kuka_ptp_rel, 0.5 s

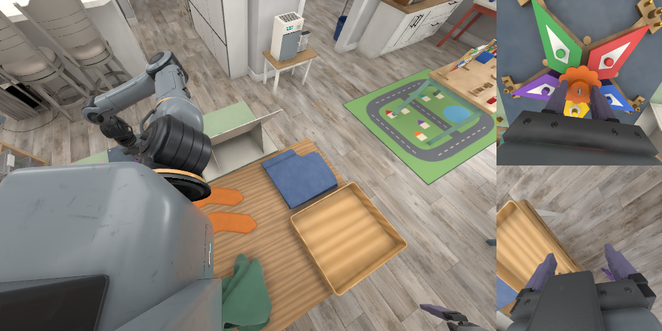R joints 41 -13 9 79 -36 -115 34, 628 -159 222, 14 2 -99, -2 -100 -2, 94. L joints 128 103 70 93 72 -9 9, -313 512 77, 0 0 -100, 93 38 0, 44. Torso joints 547. Base. Head 86 63. Camera 165 63 780, 3 45 -89, 100 -7 0

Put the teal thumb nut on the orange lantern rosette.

R: PTP_REL {A1 0.05, A2 0.03, A3 -0.01, A4 -0.07, A5 0.00, A6 0.04, A7 0.01}
L: PTP_REL {A1 0.25, A2 -7.52, A3 -0.38, A4 7.19, A5 -0.03, A6 2.36, A7 -0.86}
